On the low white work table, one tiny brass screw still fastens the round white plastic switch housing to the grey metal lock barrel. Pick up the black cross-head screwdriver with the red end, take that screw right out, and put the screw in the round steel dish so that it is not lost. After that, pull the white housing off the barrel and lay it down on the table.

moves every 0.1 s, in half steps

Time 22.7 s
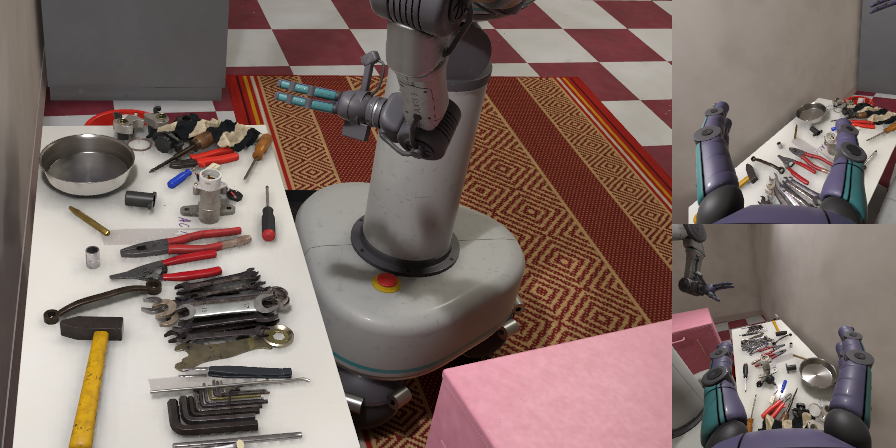C535 R466618612481507402402494519083t500450596i508549597m492549597e509572651 L504628501411507546545538581083t500550596i508451597m492451597e531575460

R502500500 L502500500
R502504500 L502504500
R500512500e500514500 L500512500e500514500
R500518502e500520500 L500518500e500518500
R502514502 L502514502e500512500
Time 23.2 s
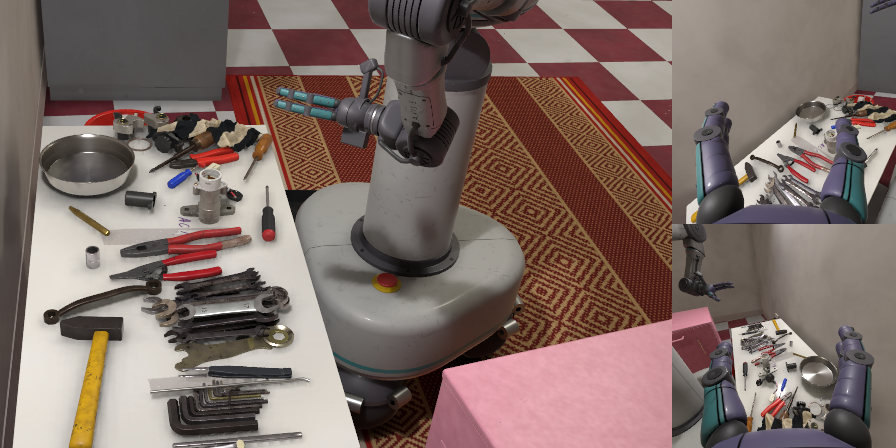C535 R466621612481507402402494519083t500450596i508549597m492549597e509575651 L504631501411507546545538581083t500550596i508451597m492451597e531577460

R502504500
hold
hold
hold
hold
Le533502481
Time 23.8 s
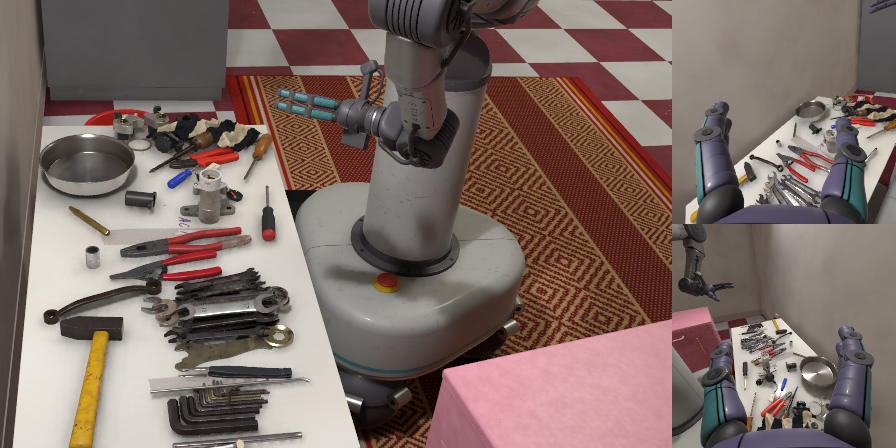C535 R466621612481507402402494519083t500450596i508549597m492549597e509575651 L504631501411507546545538581083t500550596i508451597m492451597e531578460

Le563504468
Le571508468
L500500500e570512474
Le570518481
L502500500e570520485
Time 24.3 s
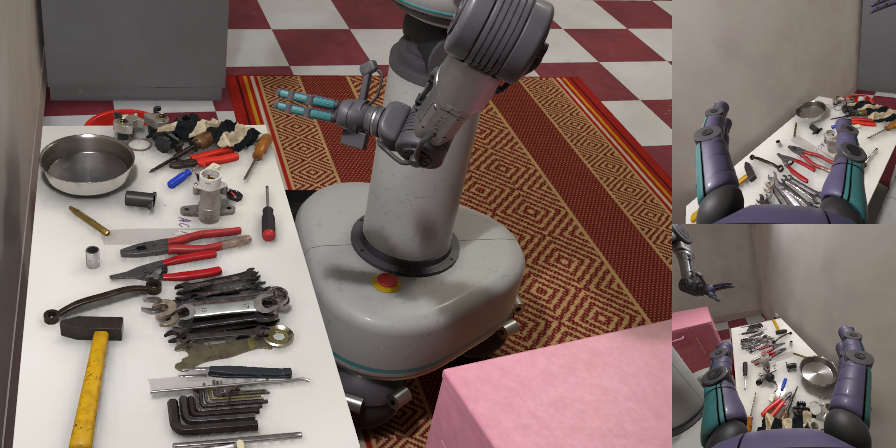C535 R466621612481507402402494519083t500450596i508549597m492549597e509575651 L504631501411507546545538581083t500550596i508451597m492451597e549581453

Le563520490
R505506493504500499500t500503500i500497500m500497500 L496506501502498491500t500497500i500503500m500503500e546514493
R512520477512498500500t500506500i500494500m500494500 L486516503509496474500t500493500i500507500m500507500
R519532460520496498500t500509500i500491500m500491500 L478522502514494459500t500490500i500510500m500510500
R526544446528494497500t500511500i500490500m500490500 L474526503518494454500t500489500i500511500m500511500e480486502
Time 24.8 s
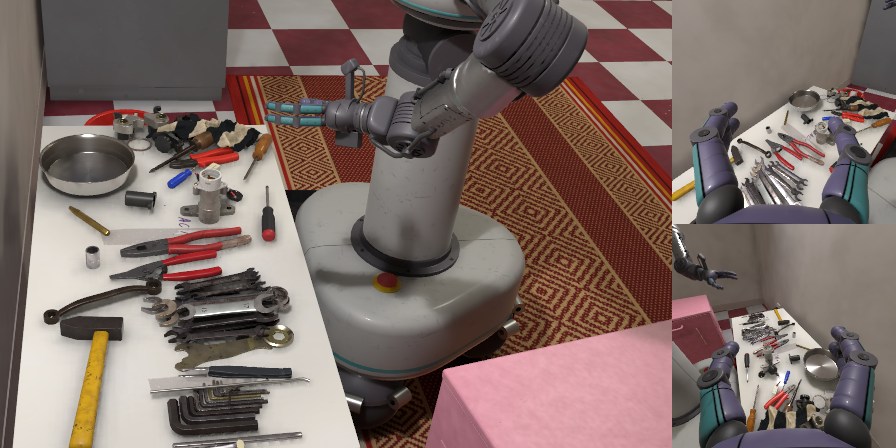C535 R468626605483518403402493516073t500457596i508542597m492542597e509574650 L501635501413523544549521585072t500542596i508459597m492459597e557583452

R533552437534494498500t500510500i500489500m500489500 L474526503518494454500t500490500i500511500m500511500e476490505
R534554432536494497500t500508500i500489500m500489500 L476526503516494454500t500492500i500511500m500511500
R534554432536494495500t500506500i500489500m500489500 L474524503516494454500t500494500i500511500m500511500
R532554433536492495500t500505500i500491500m500491500 L474524503516492454500t500495500i500511500m500511500
R532556433536492497500t500505500i500496500m500496500 L476524503515492452500t500495500i500504500m500504500
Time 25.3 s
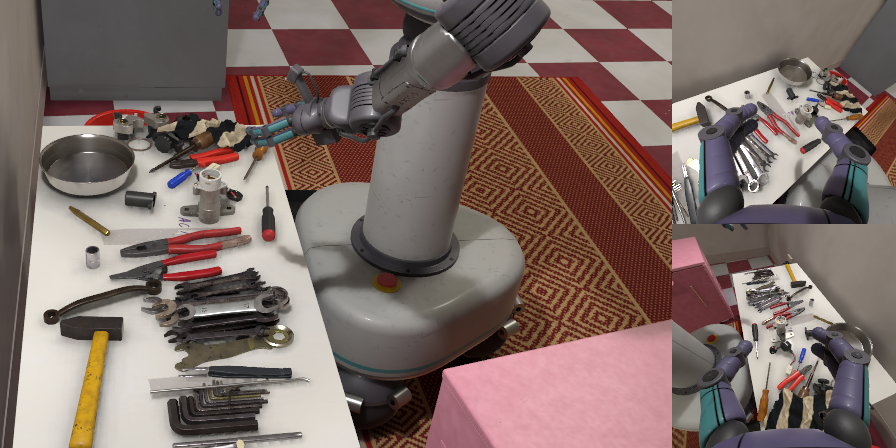C535 R477642587490550414401492507047t500468597i508527597m492527597e502572644 L494642502427552545544486588046t500531596i508474597m492474597e547578454

R534556432536494497500t500507500i500496500m500496500 L478520504518494454500t500493500i500505500m500505500
R534556432536494495500t500499499i500497499m500497499 L481512508518494454500t500492500
R536556432538494495500t500510499i500488498m500488498 L488506512516494454500t500497500i500506499m500506499
R536556432538492497500t500498500i500499500m500499500 L495498515516494454500i500501500m500501500
R532554435536494497500t500502500 L501490516516494454500t500498500
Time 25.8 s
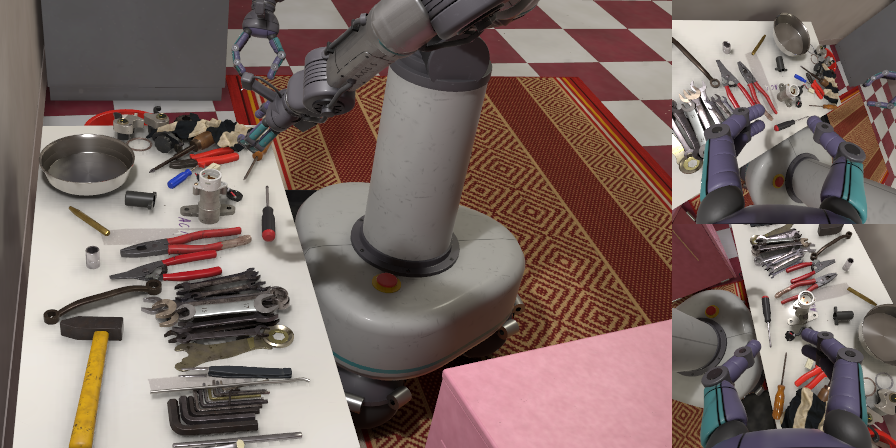C535 R487658568498577436400495498035t500474596i508520596m492520596e494587639 L490644505453571552526455586035t500525596i508479597m492479597e538573458

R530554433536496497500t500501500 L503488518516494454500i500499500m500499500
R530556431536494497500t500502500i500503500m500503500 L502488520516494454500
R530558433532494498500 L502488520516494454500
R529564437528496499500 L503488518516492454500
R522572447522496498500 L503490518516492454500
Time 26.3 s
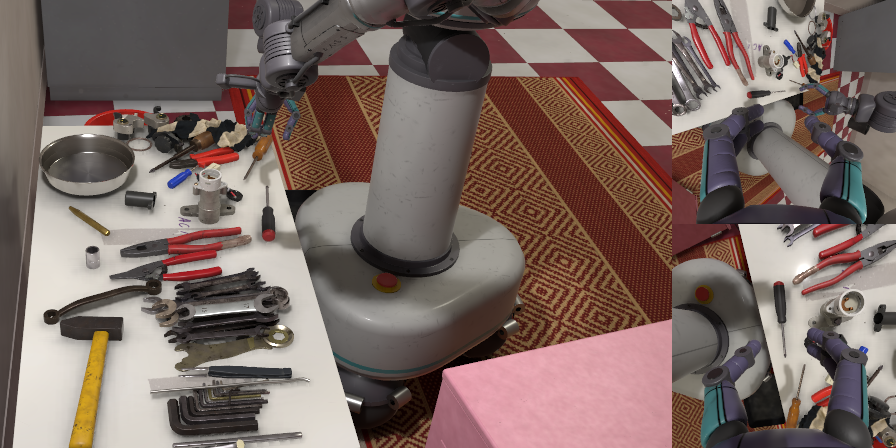C535 R495675550502592462400499492038t500475596i508524597m492524597e483602614 L491641510482577561496438578033t500523597i508478597m492478597e533569462

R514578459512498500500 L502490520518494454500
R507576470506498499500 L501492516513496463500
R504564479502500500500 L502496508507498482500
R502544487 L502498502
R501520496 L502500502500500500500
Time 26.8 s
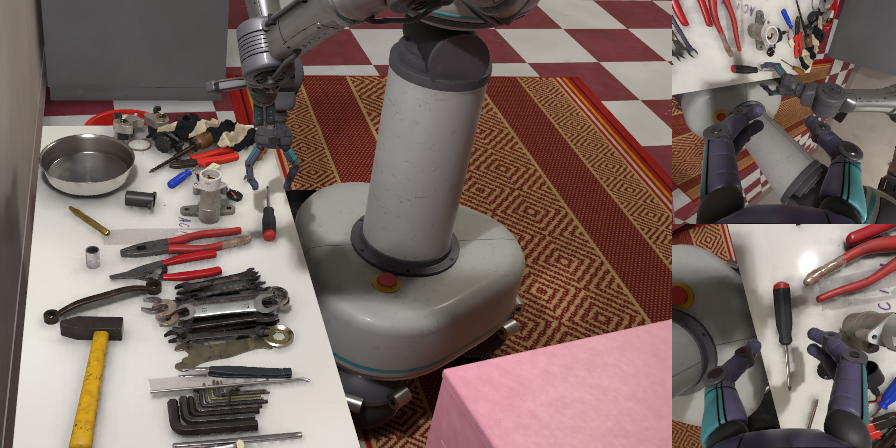C535 R496691544503594466400500492038t500475596i508524597m492524597e486614599 L492640513497574567480434572033t500523597i508478597m492478597e529570464

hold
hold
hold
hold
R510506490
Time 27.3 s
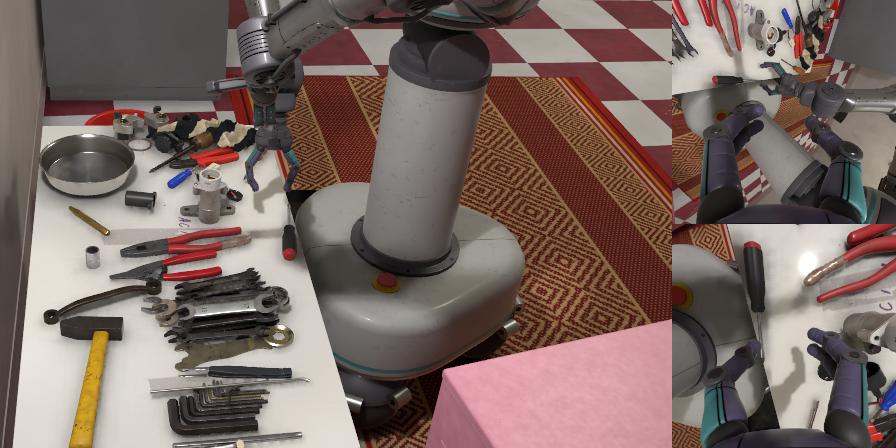C535 R497692544503594466400500492038t500475596i508524597m492524597e486614599 L492640513497574567480434573033t500523597i508478597m492478597e528570464

R522510477500502500500
R531512470
R534514467500504500500
R532514467
R525510473
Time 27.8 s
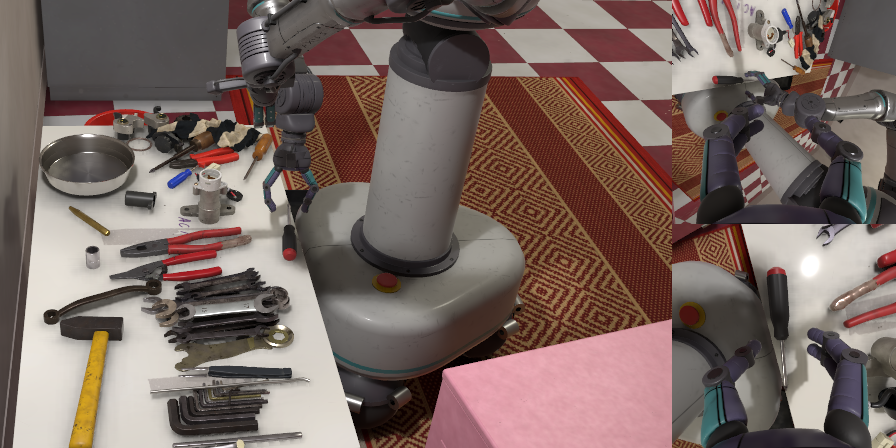C535 R505695535502594466400500494038t500475596i508524597m492524597e490620592 L492640513497574567480434573033t500523597i508478597m492478597e528570464

R515506485500502500500
hold
hold
hold
R500512490t500503500i500497500m500497500
R500526480t500507499i500495500m500495500
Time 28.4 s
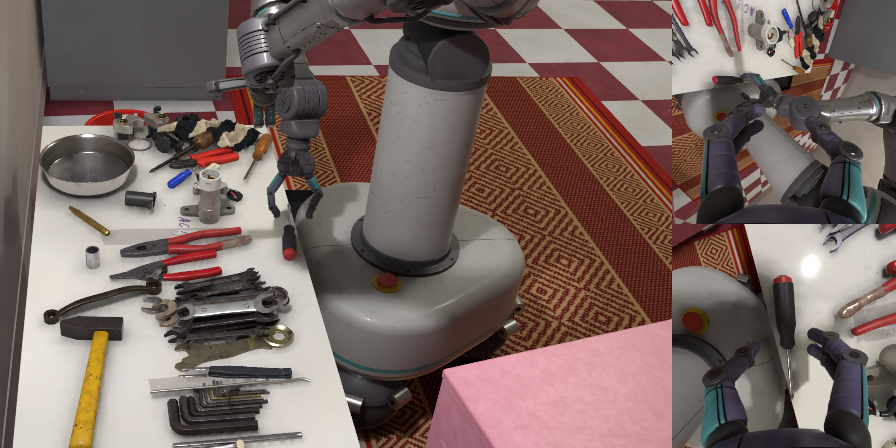C535 R506697533502594466400500495037t500475596i508524597m492524597e492622589 L492640513497574567480434573033t500523597i508478597m492478597e528570464

R500534478t500501500i500499500m500499500e525526479
R501534482498502500500t500504500i500497500m500497500e525526481
R502530487t500499500i500499500m500499500e521518482
R500524492i500499500m500499500e517512484
R501514496e510506490
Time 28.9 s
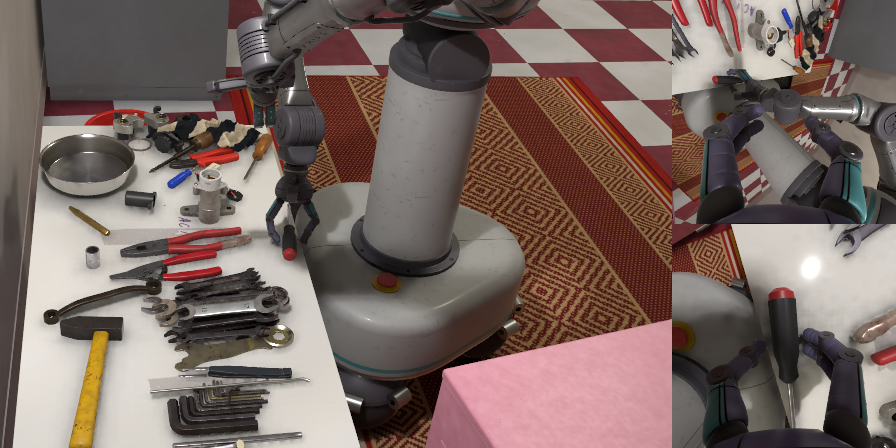C535 R506705528502594466400500496030t500479596i508521597m492520596e498627583 L492640513497574567480434573033t500523597i508478597m492478597e528570464

Ri500501500m500501501e504504497
R502504500t500502500i500498500m500499501
Rt500505500i500495500m500496501
Rt500509500i500491500m500493501
Rt500505500i500495500m500491501
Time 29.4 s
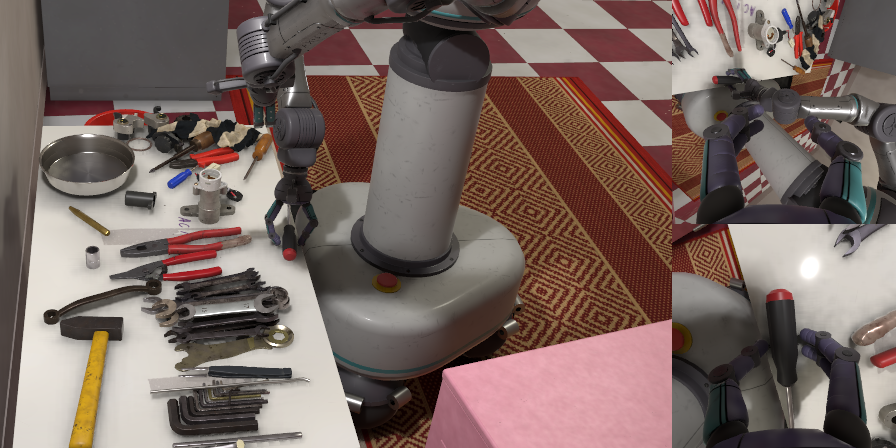C535 R506705528501594466400500496024t500483596i508517597m492519596e498627583 L492640513497574567480434573033t500523597i508478597m492478597e528570464

Rt500505500i500495500
Rt500499500i500499500m500496501
Rm500496501
Rm500496501
Rt500501500
Rt500501500
hold
Rm500495500
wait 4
Rt500506498i500495498m500497499
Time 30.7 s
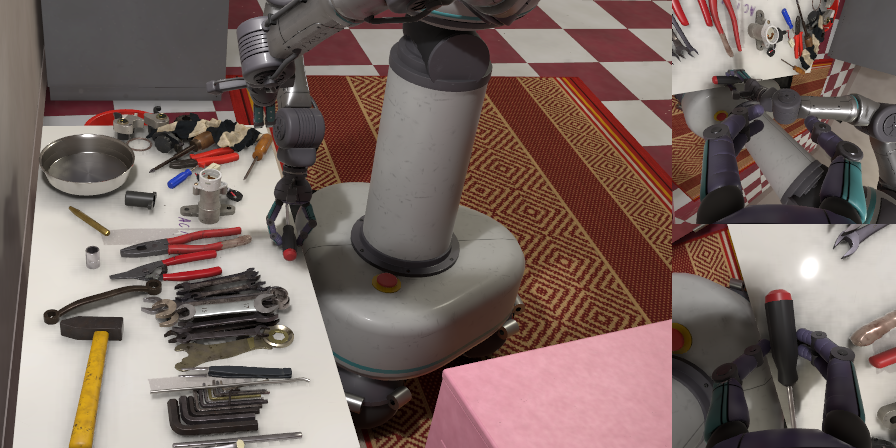C535 R505705528501594466400500496020t500484596i508515597m492515596e498627583 L492640513497574567480434573033t500523597i508478597m492478597e528570464

Rt500515494i500488496m500490497
Rt500523488i500481492m500483493
Rt500523487i500480491m500482493
Rt500520489i500480491m500482493
Ri500479491
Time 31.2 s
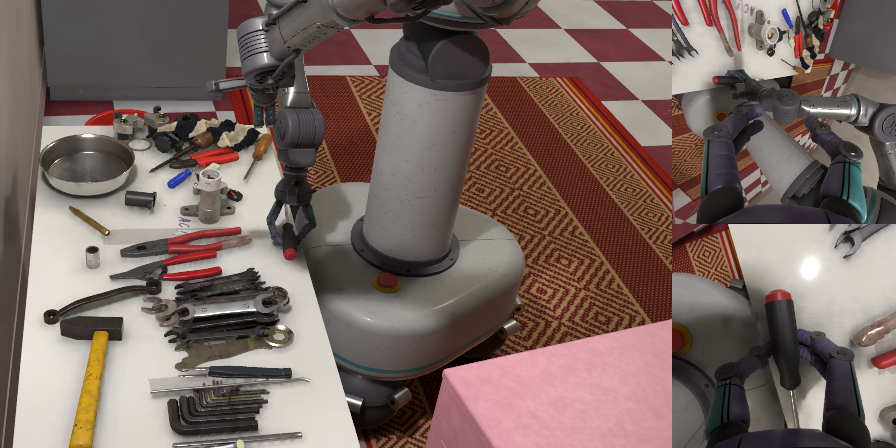C535 R506705528501594465400500496014t500489594i508514596m492513595e498627583 L492640513497574567480434573033t500523597i508478597m492478597e528570464

Rt500519490
hold
hold
R502480502
R502456502
R498434502498500500500t500513494i500485494m500489496
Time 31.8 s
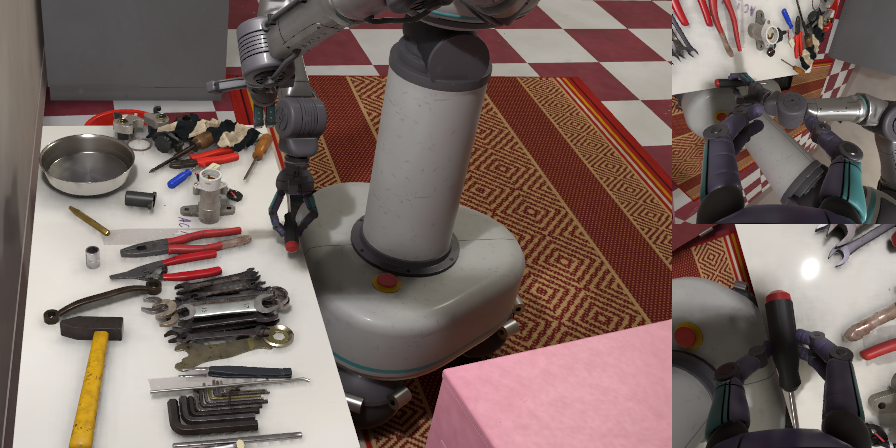C535 R506699528502594465400500496013t500488595i508513597m492512595e495625584 L492640513497574567480434572033t500523597i508478597m492478597e528570464

R494422503494500501500t500514494i500484494
R487422509482500499500t500517492i500482492m500487495e467466551
R480430514467500498500t500519490i500481491m500485494
R477444519459500500500t500520489i500480491m500484493
R475456519457500498500t500517491i500483492m500487494
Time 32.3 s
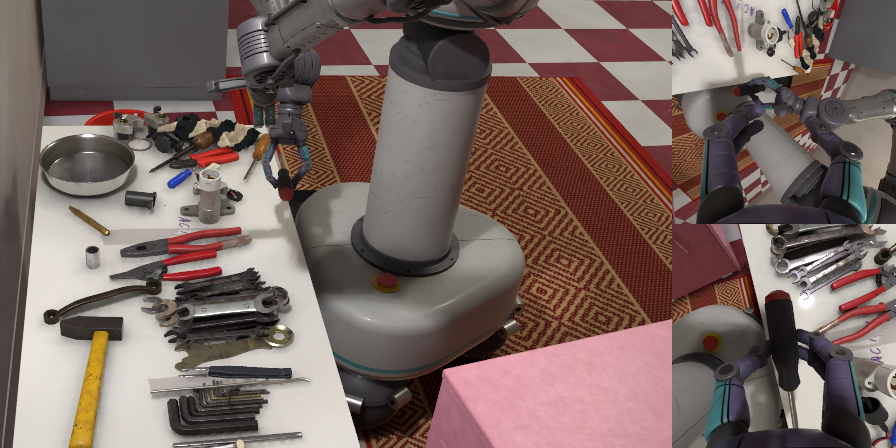C535 R501680531502582442400500496013t500488595i508513597m492512596e488617600 L492640513497574567480434573033t500523597i508478597m492478597e528570464

R473462519455500498500t500514494i500486494m500490496
R473464519455500498500 L500502502
R473466517455500498500 L500514512
R473464517455500498500 L501528524
R473466519457500498500 L502534530
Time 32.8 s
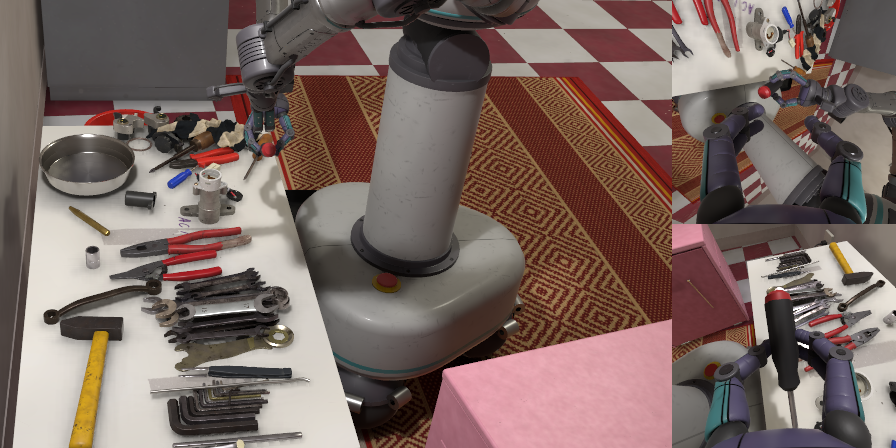C535 R493669536503550414400500496014t500487595i508513597m492512596e492619619 L492644517497574567480434572033t500523597i508478597m492478597e526572465

R477470517461500499500 L502530530
R488482510476500501500 L501518518
hold
R500500500
L500500500
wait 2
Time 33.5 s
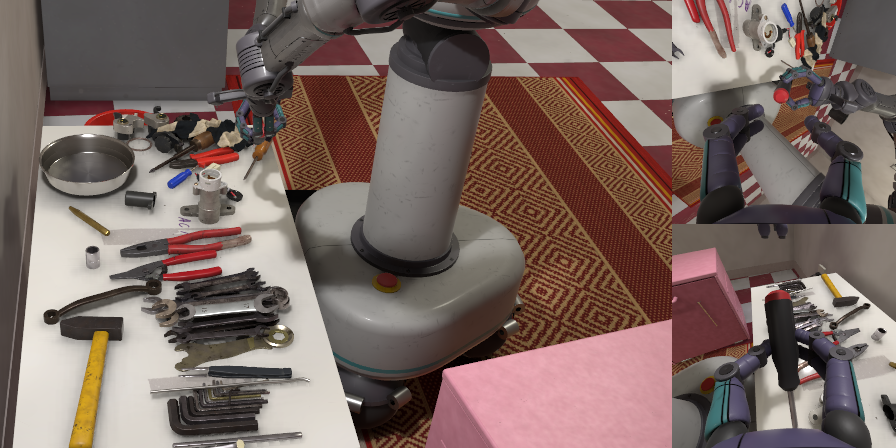C535 R491666537504537407400499496014t500487595i508513597m492512596e496621624 L491647520497574567480434573033t500523597i508478597m492478597e522575467

hold
hold
L503518514505498503500
L503536526509498506500
L502546534512498508500
L499550539510498508500
